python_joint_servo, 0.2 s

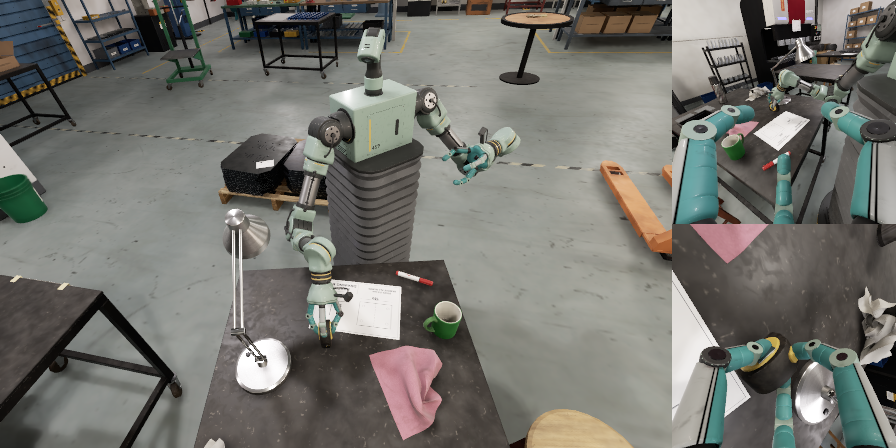R joints 12 31 13 104 48 -104 114, 513 -510 936, 53 -30 -79, -7 -95 31, 27, tips 0 -24 145, 15 9 143, -20 11 145. L joints 23 31 0 127 -97 90 -126, 378 96 1207, 5 -99 -11, -92 -9 39, 82, tips 0 55 147, 40 -23 147, -40 -23 147. Torso joints 480. Camera 1009 -691 1819, -67 34 -66, 50 87 -6
right.servo_j([0.210, 0.533, 0.219, 1.820, 0.840, -1.813, 1.990])
right.gripper.move(0.027)
right.move_thumb(0.000, -0.024, 0.145)
right.move_index(0.015, 0.009, 0.143)
right.move_middle(-0.020, 0.011, 0.145)
left.servo_j([0.400, 0.547, -0.004, 2.220, -1.691, 1.569, -2.196])
left.gripper.move(0.082)
left.move_thumb(0.000, 0.055, 0.147)
left.move_index(0.040, -0.023, 0.147)
left.move_middle(-0.040, -0.023, 0.147)
torso.move(0.480)

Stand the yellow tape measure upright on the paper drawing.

right.servo_j([0.006, 0.586, 0.296, 2.012, 1.030, -1.785, 1.866])
right.gripper.move(0.012)
right.move_thumb(0.000, 0.005, 0.128)
right.move_index(-0.008, -0.006, 0.127)
right.move_middle(0.010, -0.013, 0.120)
left.gripper.move(0.064)
left.move_thumb(0.000, 0.046, 0.147)
left.move_index(0.030, -0.017, 0.147)
left.move_middle(-0.030, -0.017, 0.147)
